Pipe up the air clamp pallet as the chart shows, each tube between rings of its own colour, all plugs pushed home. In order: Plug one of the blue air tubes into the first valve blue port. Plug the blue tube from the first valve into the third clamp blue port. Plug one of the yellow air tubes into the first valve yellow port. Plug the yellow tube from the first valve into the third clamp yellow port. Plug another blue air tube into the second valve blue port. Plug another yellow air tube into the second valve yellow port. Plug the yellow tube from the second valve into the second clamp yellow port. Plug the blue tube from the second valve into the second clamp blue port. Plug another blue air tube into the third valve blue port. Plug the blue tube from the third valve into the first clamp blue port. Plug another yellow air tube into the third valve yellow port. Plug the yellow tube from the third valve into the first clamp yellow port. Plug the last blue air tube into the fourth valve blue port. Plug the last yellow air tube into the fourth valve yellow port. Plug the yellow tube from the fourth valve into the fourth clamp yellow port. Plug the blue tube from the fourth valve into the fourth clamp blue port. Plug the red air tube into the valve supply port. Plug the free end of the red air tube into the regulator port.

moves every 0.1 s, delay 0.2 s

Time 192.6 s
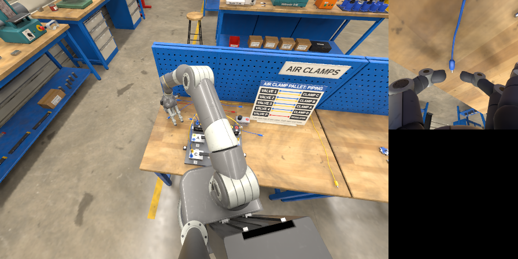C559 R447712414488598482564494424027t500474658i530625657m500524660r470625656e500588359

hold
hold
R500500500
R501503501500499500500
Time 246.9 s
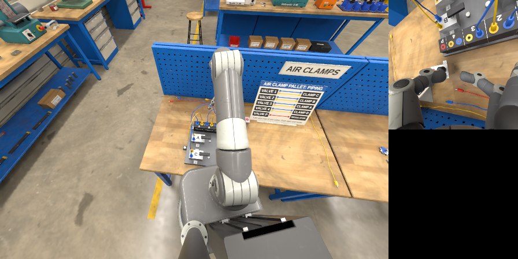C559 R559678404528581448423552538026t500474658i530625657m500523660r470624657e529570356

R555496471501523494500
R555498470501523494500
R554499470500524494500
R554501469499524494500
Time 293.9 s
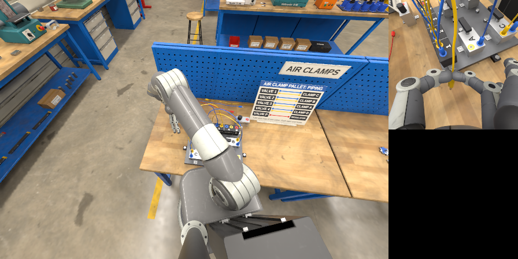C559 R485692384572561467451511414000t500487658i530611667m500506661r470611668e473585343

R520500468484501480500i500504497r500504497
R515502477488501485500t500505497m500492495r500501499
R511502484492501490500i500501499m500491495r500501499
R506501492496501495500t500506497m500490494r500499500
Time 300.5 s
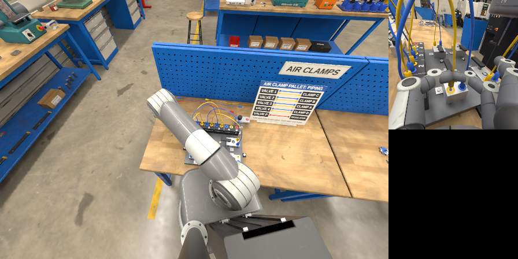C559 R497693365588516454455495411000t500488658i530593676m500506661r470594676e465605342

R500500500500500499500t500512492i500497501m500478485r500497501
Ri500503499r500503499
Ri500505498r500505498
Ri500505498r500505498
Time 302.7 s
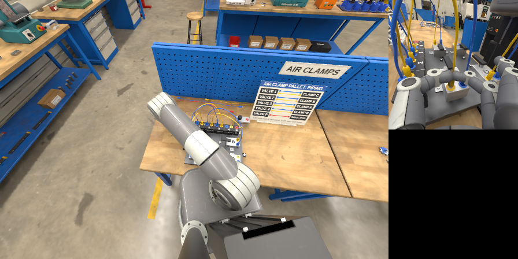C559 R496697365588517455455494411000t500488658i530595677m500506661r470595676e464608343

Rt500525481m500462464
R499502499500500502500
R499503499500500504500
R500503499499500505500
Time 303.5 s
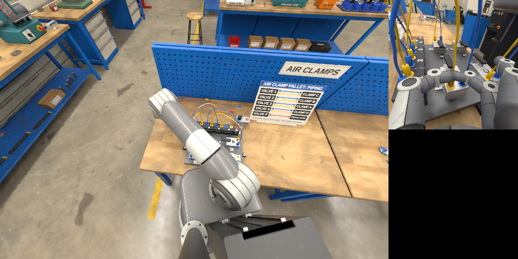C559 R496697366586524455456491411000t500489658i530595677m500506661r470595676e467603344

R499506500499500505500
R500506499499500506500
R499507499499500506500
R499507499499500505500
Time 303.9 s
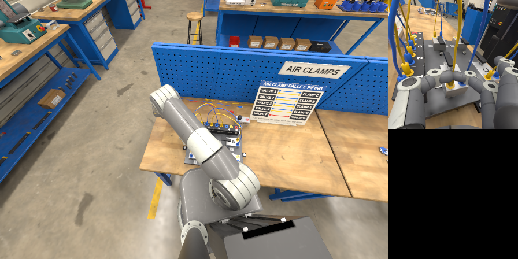C559 R497697366584530455456487411000t500489658i530595677m500506661r470595676e469599345

R499507499499500505500
R498505499499500505500
R498507499499500505500
R498510499
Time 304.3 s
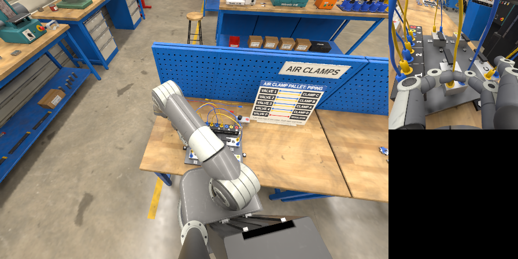C559 R497698366582536454457484411000t500489658i530595677m500506661r470595676e471595347

R498513499m500461464
R497514499
hold
hold
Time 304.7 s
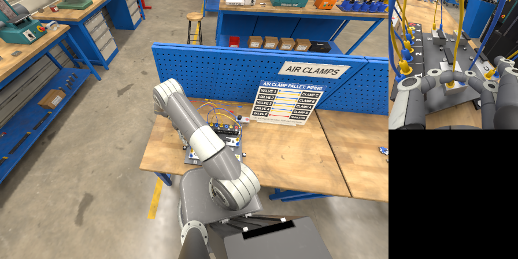C559 R497699366581537454457484411000t500489658i530595677m500506661r470595676e472595348

R497515499
R497517499
hold
R499501502500500500500m500461465
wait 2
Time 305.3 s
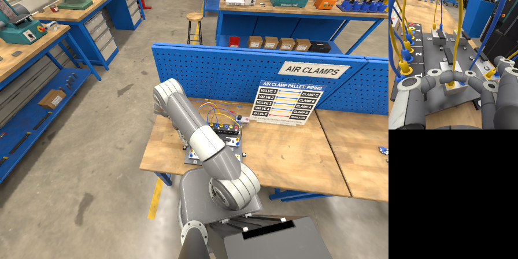C559 R497699366581538455457484411000t500489658i530595677m500506661r470595676e472593347

R500502501
Rm500461464
R499502501499500500500t500523482i500502499m500463466r500501499
R499501500497499501500t500511490i500512494m500478481r500512494
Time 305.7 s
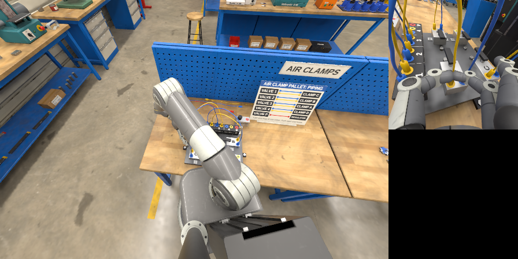C559 R497698366581538454457485411000t500489658i530595677m500506661r470595676e473594347

R498501500497499501500t500494499i500523486m500503495r500524485
Rt500486500m500517499r500522486
R498500500t500485501i500516489m500520500r500516489
Rt500485501i500512491m500518501r500510492
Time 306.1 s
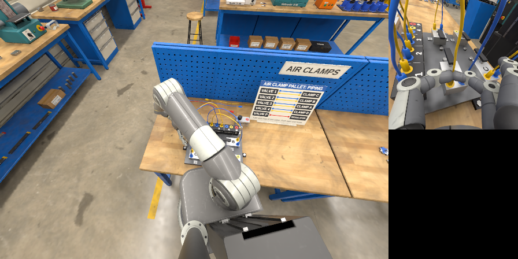C559 R497698365581537454458482411000t500486657i530610668m500508659r470610668e473594347

R498500501t500496500m500504500r500506495
R492499504t500495500m500504500
R483498509r500505496
R472497515
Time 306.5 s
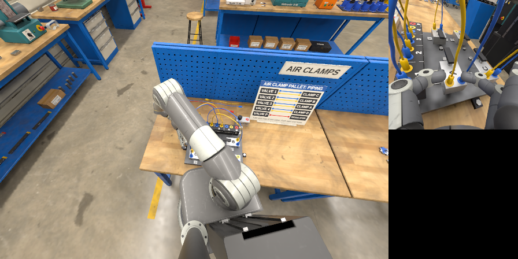C559 R496698366581537454458482411028t500473658i530623658m500525659r470621660e472595346

R466492521504500502500r500502498
R467481528513501506500
R471469531521502510500
R479461530525502513500
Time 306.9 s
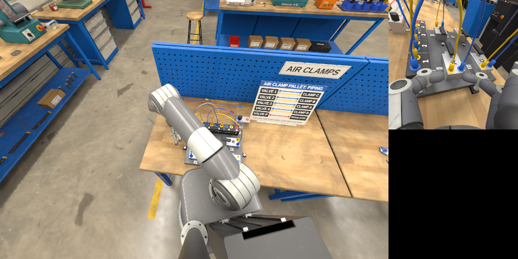C559 R483695373580541456458485411034t500470658i530623658m500527660r470625657e469597344

R485458527526502514500
R489455527527501513500
R493455529528500512500
R498459533529499510500
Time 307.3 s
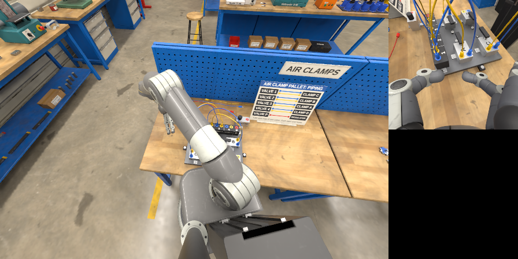C559 R474679387568569475455511411034t500470658i530623658m500528660r470625657e476571338

R503465537529499508500
R510471543529498506500
R517475547529498506500
R523477548528498506500
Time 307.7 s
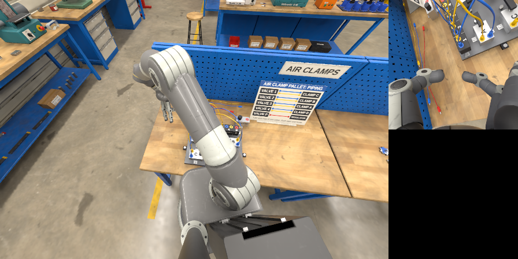C559 R473662404557582509453542423034t500470658i530623658m500528660r470625657e484553328

R528479548527498506500
R532482547525497507500
R536485546523497509500
R542490545520497511500
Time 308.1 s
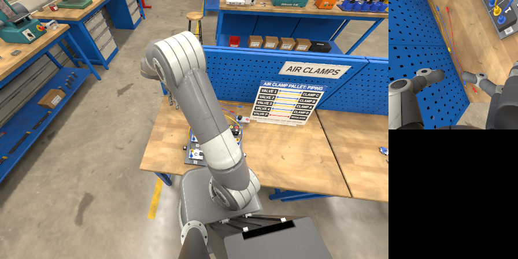C559 R483652426549576544449565444034t500470658i530623658m500528660r470625657e491544323

R546498542517496513500
R549507538513496515500
R546512529508497514500
R532512515504498510500
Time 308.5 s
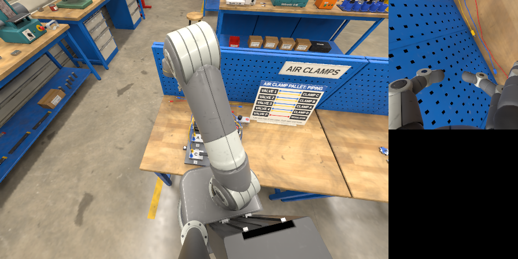C559 R501648445534568565438568462034t500470658i530623658m500528660r470625657e499542324

R519509506501498506500
R513508503500499504500
R514509503500499503500
R514509504500499503500
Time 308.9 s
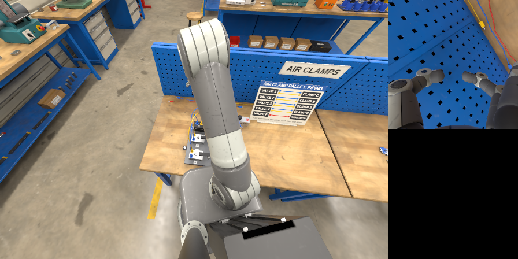C559 R513652452522568570429560463034t500470658i530623658m500528660r470625657e503543328

R513507503500499504500
R513506503501499504500e500504505
R514509503500500504500e508503507
R518514501498500506500e526501511
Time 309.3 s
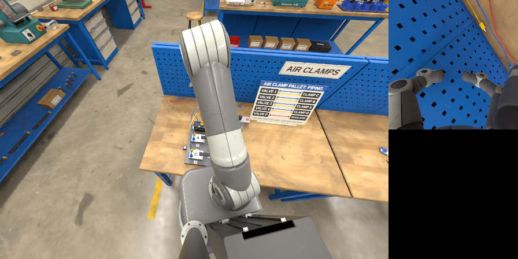C559 R519656453517569570426556463034t500470658i530623658m500528660r470625657e503544330

R520517499497500507500e540499513
R521518498497500508500e545500512
R520517498497499508500
R524525495494499510500
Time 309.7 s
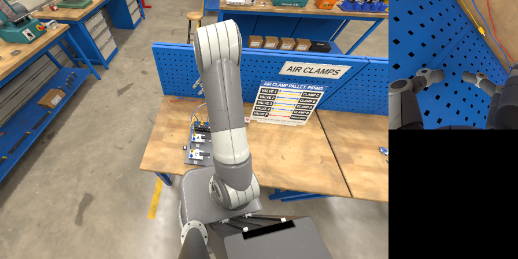C559 R526663453511573568422548461034t500470658i530623658m500528660r470625657e517545335

R532537492490501513500
R537546492487502514500
R536549494485502514500e517532528
R533551496484502512500e511540531
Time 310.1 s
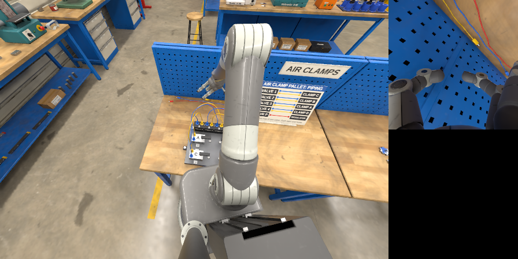C559 R538677450499581559414530458034t500470658i530623658m500528660r470625657e532551343

R531552497483502510500e509547533
R525549499484501507500e509549530
R521543501486501505500e509548525
R516533501489500503500e508540517
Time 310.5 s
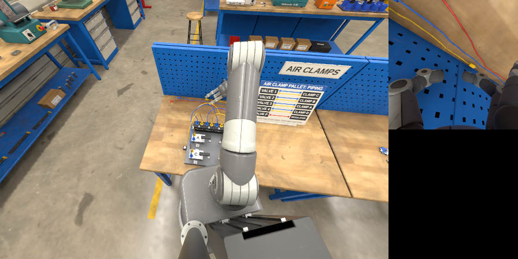C559 R552700448486592537410504456034t500470658i530623658m500528660r470625657e537571356

R511522501493500501500
R507511501
R502503501499500500500
hold
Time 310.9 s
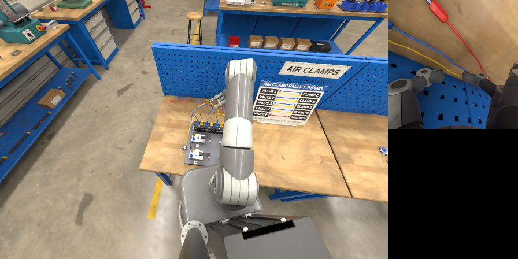C559 R558713448482596523410494457034t500470658i530623658m500528660r470625657e540585362

hold
hold
hold
hold
hold
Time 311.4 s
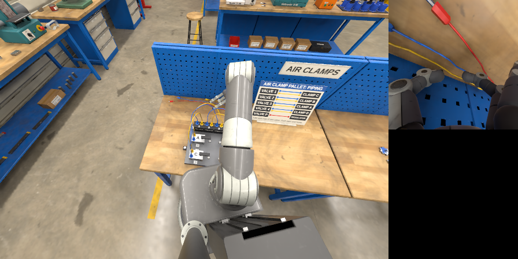C559 R559713449482596523410494457034t500470658i530623658m500528660r470625657e540585362

hold
R500505500501501500500
R500511499
R500515499501501500500
R499517499
R499514500
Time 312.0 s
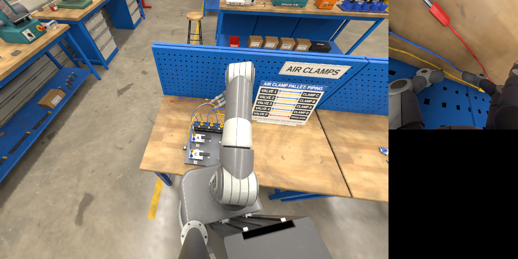C559 R559717448483595524409494458034t500470658i530623658m500528660r470625657e540587363

R500509500
R500504500
hold
Rt500504500m500496500
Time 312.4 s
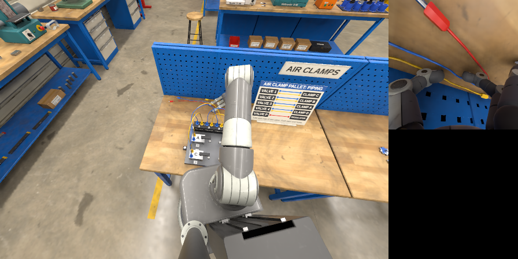C559 R559721449483595525409494458034t500470657i530623658m500528660r470625657e541590364

Rt500505500m500495500
hold
Rm500495500
Rt500503501m500495500
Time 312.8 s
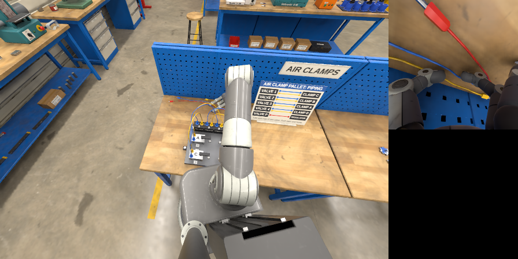C559 R559721449483595525409495458026t500474657i530623658m500524660r470625657e541590364

hold
Rt500503500m500495500
Rt500504500m500495500
Rm500495500
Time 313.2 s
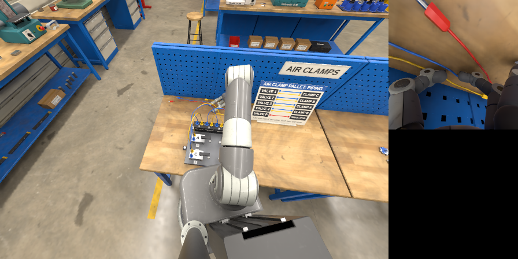C559 R559721449483595525409495458019t500476658i530623658m500518660r470625657e541590364

Rt500504500m500495500
Rt500504500m500495500
Rt500504500m500495500
Rt500504500m500495500
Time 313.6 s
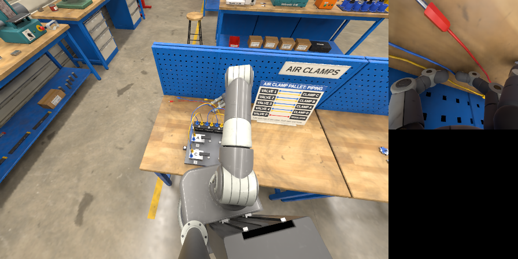C559 R559721449483595525409495458009t500480657i530623658m500512660r470625657e541590364

Rt500504500m500495500
Rt500504500m500495500
Rt500504500m500495500
Rt500505500m500495500
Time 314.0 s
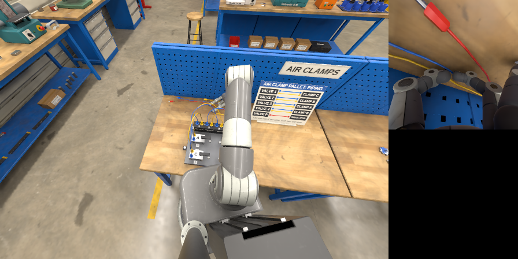C559 R559721449483595525409494458000t500484658i530623658m500507660r470625657e541590364

Rt500505500
Rt500505500m500500499
Rt500509495i500499500m500484490r500497503
Rt500518487i500496503m500471477r500493506
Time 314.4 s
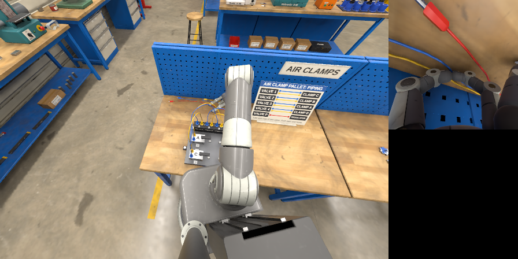C559 R559721449483595525409494458000t500487659i530623658m500506661r470625657e541590364

Rt500524481i500493506m500462465r500493506
Ri500493506m500462465r500492506
Rt500524481i500492506r500492506
Ri500491506m500462464r500492506
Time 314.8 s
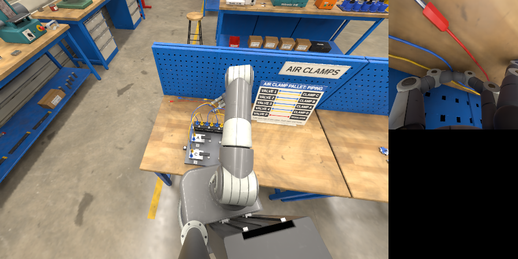C559 R558721449482595524409494458000t500488658i530618663m500506661r470617663e541590364

Ri500491506r500492505
Rr500492505
Rt500525480r500493504
Rr500492504
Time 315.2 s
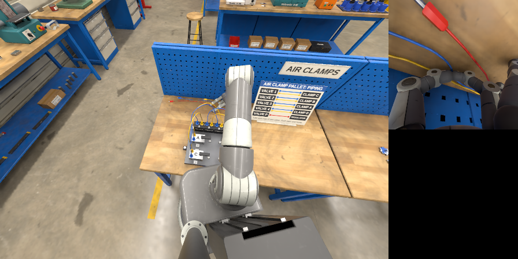C559 R558721448482595524410493458000t500488658i530616664m500505661r470607670e541590364

R501503500i500492505
Rr500494503
Rr500494503
hold
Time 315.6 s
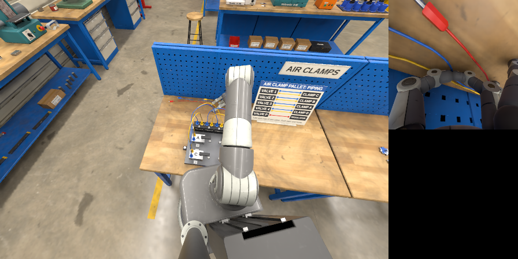C559 R558721449481595524410493458000t500488658i530615664m500505661r470599674e541590364

hold
R501502500i500492505
R501498500
R501492500
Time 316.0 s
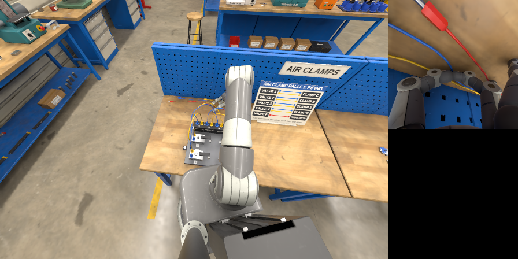C559 R558721448481595524410493458000t500488658i530615665m500505661r470596676e541590364

R501485501i500492505
R500480500i500492505
R500482500t500523483i500492505m500464469r500497501
R500487500t500520486i500492504m500468474r500494502
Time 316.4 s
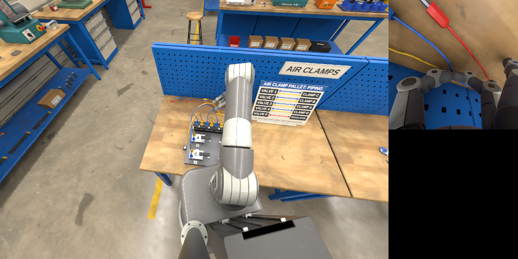C559 R559715448482595524409494458000t500488658i530606670m500505661r470595676e540586362

R500493500t500517488i500491504m500472478r500492503
Rt500514490i500491504m500477483
Rt500513491i500493503m500478484r500499500
Rr500504499
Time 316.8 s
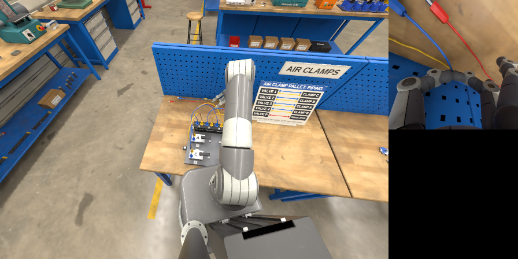C559 R558711448483595524409494458000t500488659i530595675m500505662r470588679e539583362

Ri500499501r500505498
Ri500501500r500505498
R500499500i500502499
R500493497
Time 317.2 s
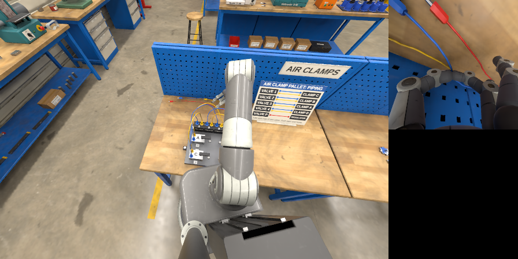C559 R558712448483595524409494458000t500487659i530592677m500505662r470592677e539583362

R500484494
R499473490i500501500e500475489
R498464487r500501500
R498456484t500515490m500476482
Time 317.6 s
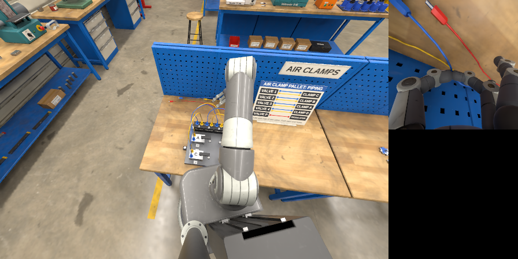C559 R558705446483595525409494458000t500487659i530594676m500505662r470593677e539576359

R498451482t500517488m500473479
R498448481t500520486m500470475
R499448481t500522484m500467471
R501447481t500524482m500464467
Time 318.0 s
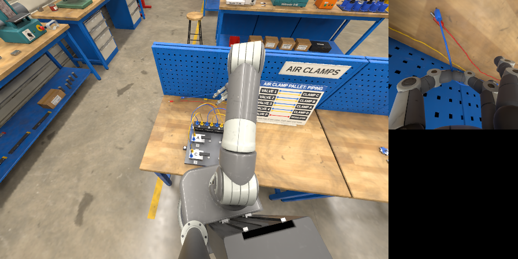C559 R558684438483595525409495458000t500488659i530594676m500505662r470595677e535559349

R501447482t500526479m500461463e498468471
R503447483
R505447483
R506447484
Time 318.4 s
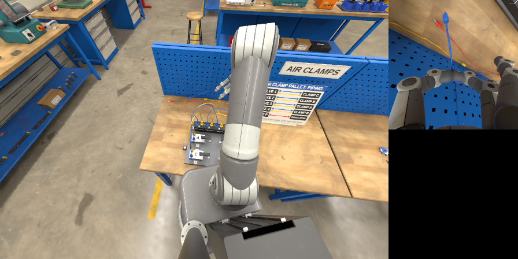C559 R558660430483595525409495458000t500488659i530594676m500505662r470594677e534545336

R506447484
R507447483499499501500
R510448482
R516451480
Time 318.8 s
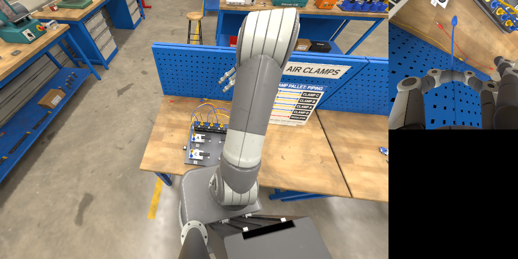C559 R561637423482595525410494458000t500488659i530594676m500505662r470594677e533535323

R521455477499499500500
R526460473499498500500
R532465471499496500500
R536469470500495500500
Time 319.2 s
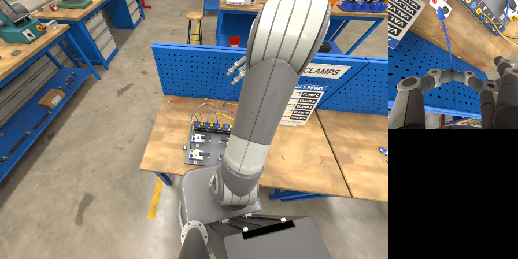C559 R570617412482595524410494456000t500488659i530594676m500505662r470594677e535529312

R538472469500495500500
R538475468499495500500
R539479468499494500500
R541488468500494500500
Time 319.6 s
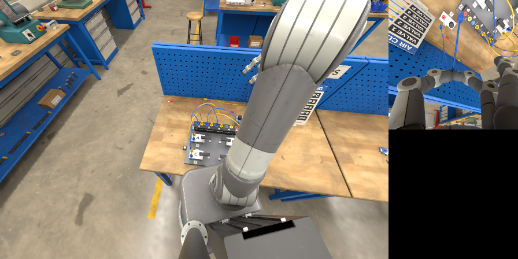C559 R586604398480595523414494449000t500488659i530594676m500505662r470594677e539527305

R543498467500494500500
R542510468499493500500
R540521471499493500500
R538529474500494500500
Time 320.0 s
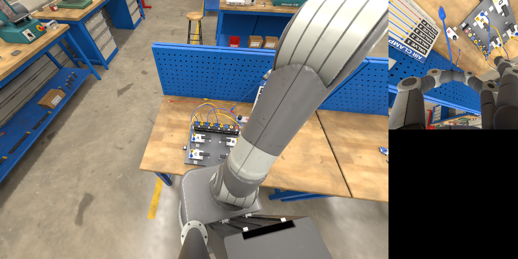C559 R604603384478595521420494441000t500488659i530594676m500505662r470594677e546527305

R537532474500494500500
R537532473500494500500e524510509
R537531473500494499500
R538530472500494499500
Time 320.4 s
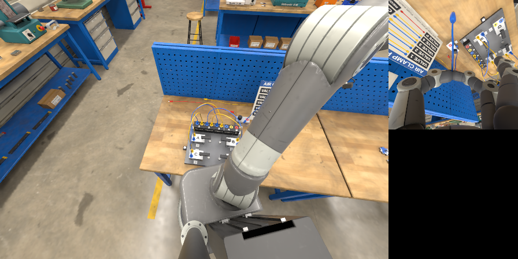C559 R621617372475595518426494433000t500488659i530594676m500505662r470594677e555532310

R537528472500494500500
R538526471500494500500
R539525470500495499500
R538524469500495499500
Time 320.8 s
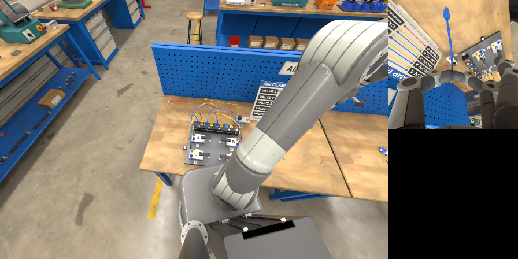C559 R638629359473595516433494426000t500488659i530594676m500505662r470594677e568538314

R538524469500496499500
R538526469500497499500
R537528470
R535531472500499499500
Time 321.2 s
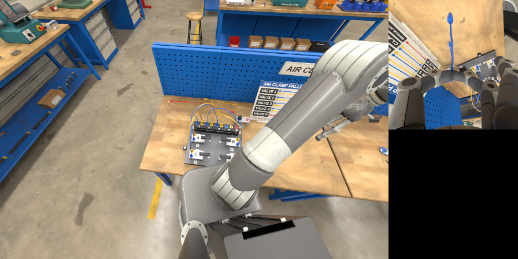C559 R655641346473595514438494422000t500488659i530594676m500505662r470594677e582548315

R533534473
R532536474
R530538475
R529540476
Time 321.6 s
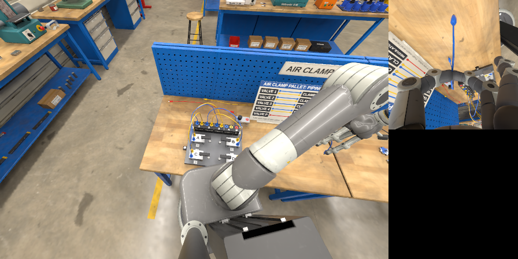C559 R671656333473595514439494421000t500488659i530594676m500505662r470594677e596560313

R528541477
R526543479
R524546481
R520549484e522538489
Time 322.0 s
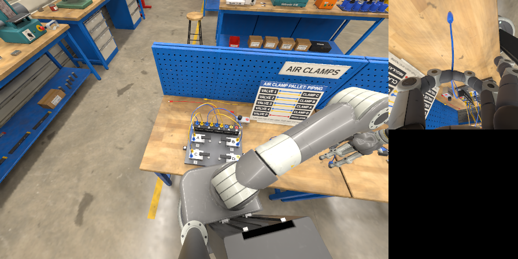C559 R683674323472595514439494421000t500488659i530594676m500505662r470594677e609576309

R516551488e519538490
R511552492e514537494
R507553496e511537497
R504550498e508535499
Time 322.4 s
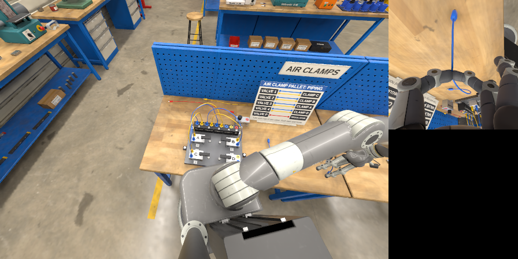C559 R690696317472595514439494421000t500488659i530594676m500505662r470594677e618594305

R501545500e506530499
R500534501
R500521501
R500510501t500525480m500462464
